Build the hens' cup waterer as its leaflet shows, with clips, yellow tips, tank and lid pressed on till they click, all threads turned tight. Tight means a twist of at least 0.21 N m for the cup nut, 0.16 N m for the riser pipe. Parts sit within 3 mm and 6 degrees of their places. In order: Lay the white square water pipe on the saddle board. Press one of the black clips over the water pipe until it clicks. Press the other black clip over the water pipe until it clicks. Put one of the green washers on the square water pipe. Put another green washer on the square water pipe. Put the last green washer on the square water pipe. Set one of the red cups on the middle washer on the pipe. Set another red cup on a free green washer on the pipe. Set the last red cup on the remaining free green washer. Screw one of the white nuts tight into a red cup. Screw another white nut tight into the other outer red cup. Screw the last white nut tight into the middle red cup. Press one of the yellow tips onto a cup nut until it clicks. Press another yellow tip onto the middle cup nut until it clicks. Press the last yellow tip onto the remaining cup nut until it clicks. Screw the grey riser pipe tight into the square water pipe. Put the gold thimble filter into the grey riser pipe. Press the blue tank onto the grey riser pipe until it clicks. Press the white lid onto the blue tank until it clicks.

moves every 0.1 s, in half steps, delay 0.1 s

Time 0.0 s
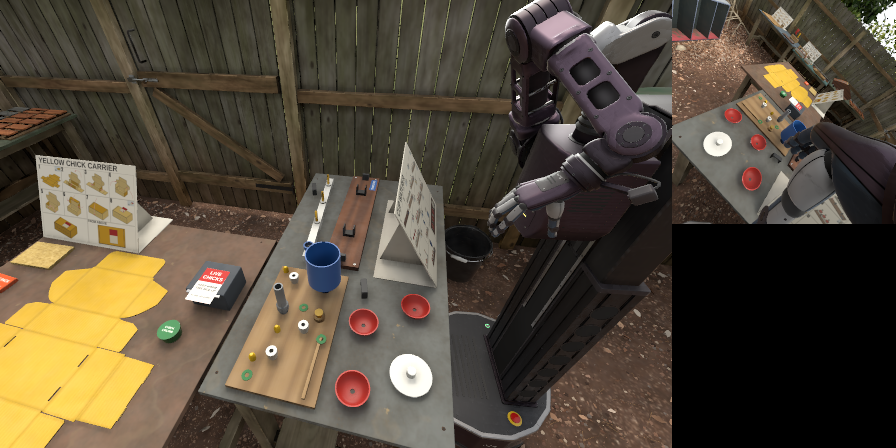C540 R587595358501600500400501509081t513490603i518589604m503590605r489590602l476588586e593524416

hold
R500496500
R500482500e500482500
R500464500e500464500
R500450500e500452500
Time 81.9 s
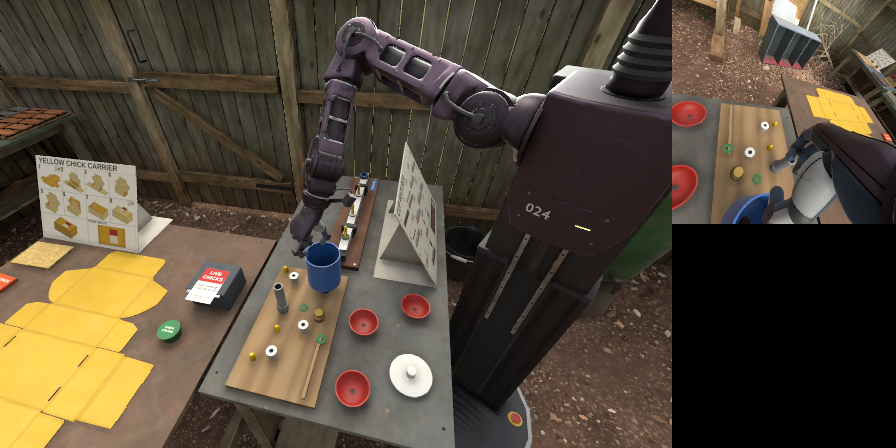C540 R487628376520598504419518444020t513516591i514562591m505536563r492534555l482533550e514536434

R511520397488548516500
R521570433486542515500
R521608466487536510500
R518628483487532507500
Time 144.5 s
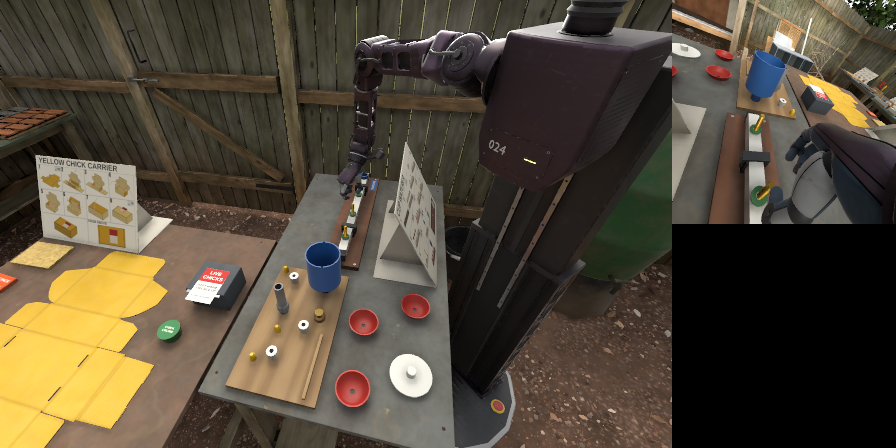C540 R512654468514598485427500431021t514516591i514562592m505537562r492534555l482533549e525547478

hold
hold
R501498498t500497504i499506503m500500505r500500501
Rt500485510i500522506m499510521r500501513l501499506
Rt500470509i502538502m498539534r498521536l500504524
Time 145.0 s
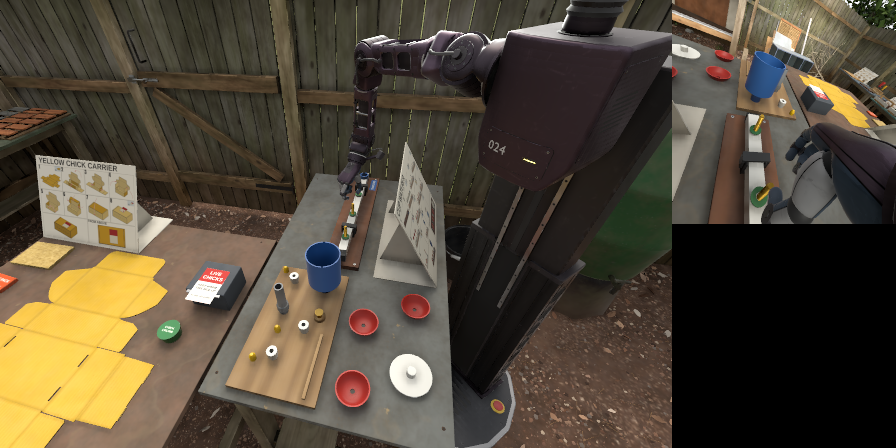C540 R512654468514598485427500431024t514514593i513566594m505537565r492534556l482533550e525547478

Rt499461497i504537495m498566524r496557538l495533538
Rt498468489i504523493m499563506r497572518l492568518
Ri503512494r500557497l494564498
Rt500493494m500515494
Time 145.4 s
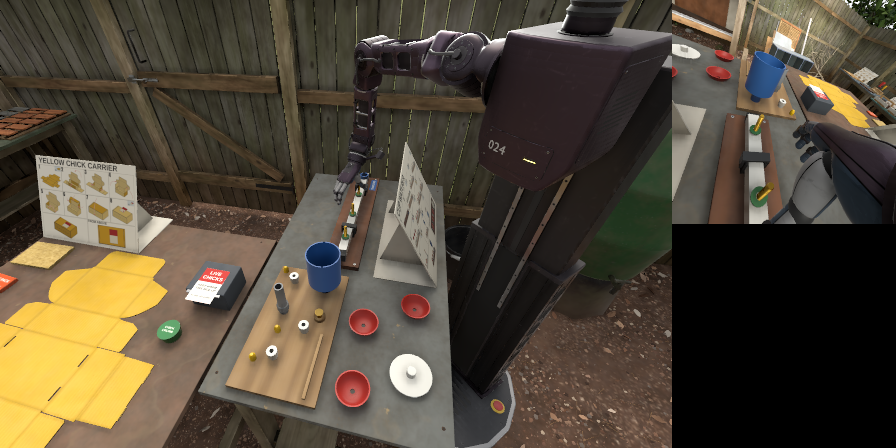C540 R512654468515598485427500431081t513473593i517606592m503603594r488594596l477580587e525547478

Rt500497497r501510495l499512490
R500496497t500502502i500495505m500495505r501494505l501496504
R501476496t500510508i500488509m500488509r500488509l501492507
R501450496t500511509i500488509m500488509r500487509l501491508
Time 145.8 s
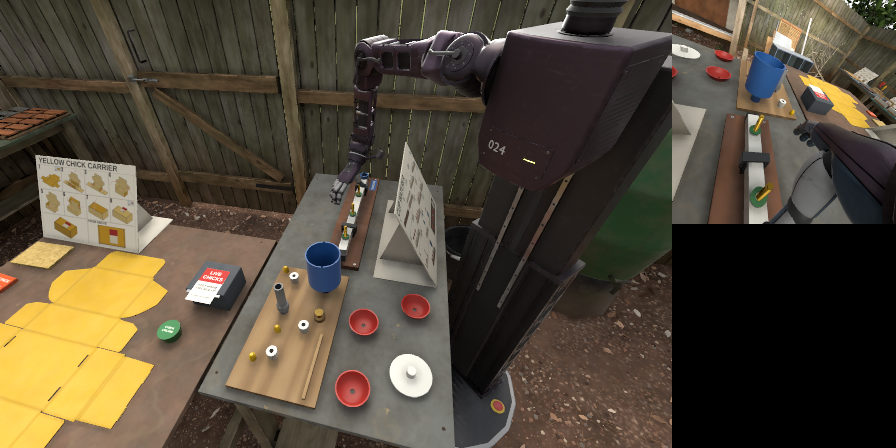C540 R511653468515598485428500431081t512470591i518607592m503608594r490606592l476599577e525547478

R499420489502502501500t500510506i500489507m500489507r500494504l500496504
R496400476t500506503i500496503m500495503r500496503l500498502
R491394453502500501500t500505502i500497502m500497502
R485402431t500499500i500498501r500498501
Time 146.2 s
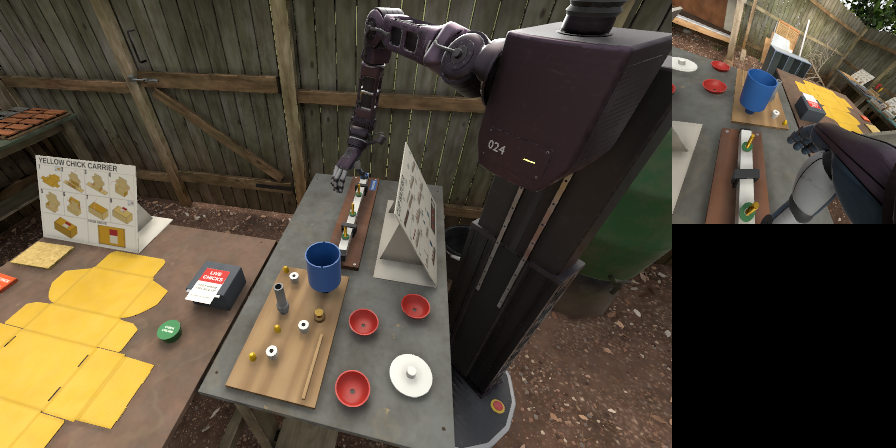C540 R511636465514598486427500432081t513482599i518596601m503595602r489597599l476593582e532532482

R478432405499496502500t500495497
R472462385499494502500t500501501
R472490375499490502500t500503501i500498501m500498501
R475504372499486502500t500502501i500500501m500499500
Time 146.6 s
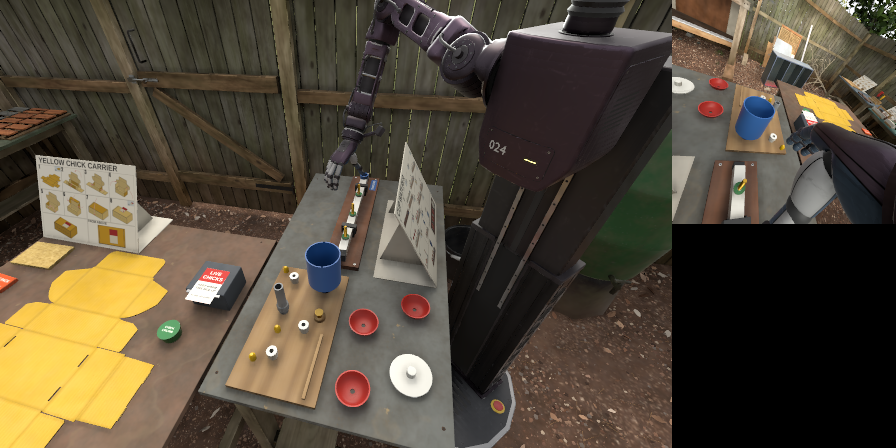C540 R506624445513598487429500430081t513482599i518594601m503595603r489595599l476592583e537520483

R480510371498480503500t500501500i500501500
R486510371498476503500t500501501m500501500
R494510370499472504500t500501501i500499500
R502512370502470507500i500500499
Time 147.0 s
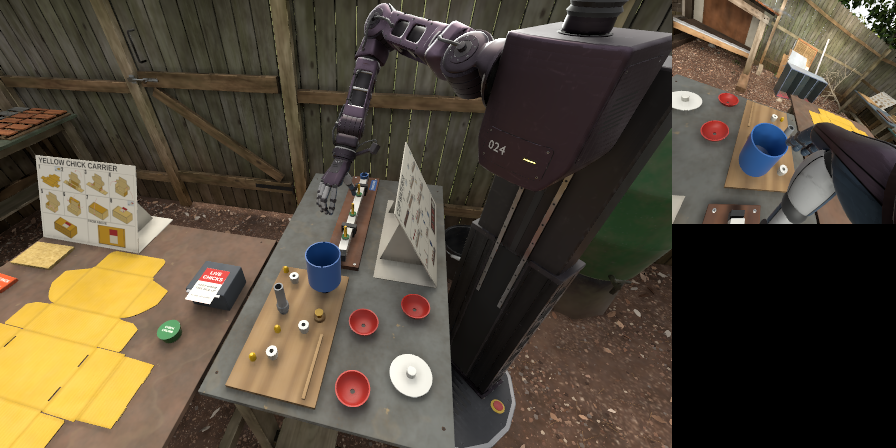C540 R503626419514598488440498420081t512484600i517592603m503594603r489595599l476592583e532532482

R511514367502468507500i500500499
R520514372504468508500i500500499
R532516376503470510500i500504498
R542522381503472510500i500501499
